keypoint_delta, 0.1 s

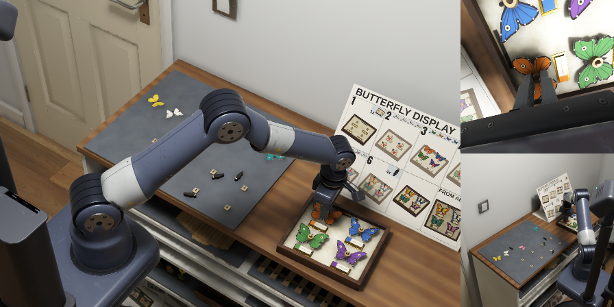R 297 1401 1141, 0 100 0, -51 0 -86, 14. Base. Camera 1443, 2 72 69, 100 -3 0

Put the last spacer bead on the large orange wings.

R500501500507499513492500487
